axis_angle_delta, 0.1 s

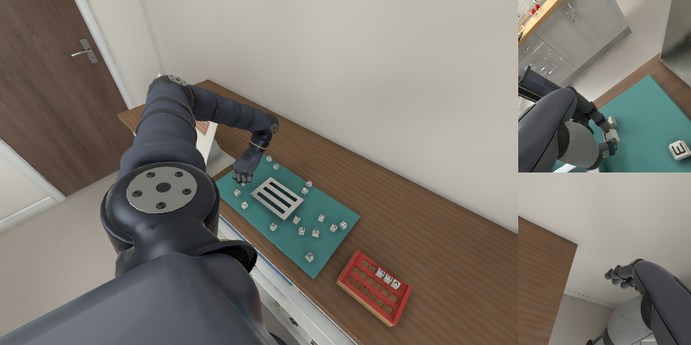R 485 -199 471, 0 0 -100, 100 0 0, 96, tips 15 -12 123, 21 106 124, 4 106 125, -13 107 122, -28 104 102. L 309 538 57, -2 -1 -100, 96 26 -2, 2, tips 15 -35 124, 16 -60 125, 6 -44 68, -10 -41 60, -21 -41 55. Base. Head 59 47. Camera 91 68 652, 35 58 -73, 85 -52 0

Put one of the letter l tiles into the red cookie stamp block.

right position: 0.1 0.0 0.0
left position: 1.1 -3.0 1.1; rotation: -0.36 0.85 -0.38 0.9; gripper: 0.0; thumb: 0.1 -1.0 -0.3; index: 0.1 0.9 -0.3; middle: 0.0 -0.1 -0.2; ring: -0.1 -0.1 -0.1; little: 0.0 0.0 -0.1
base: 0.0 0.0 0.0
head: -0.1 0.0
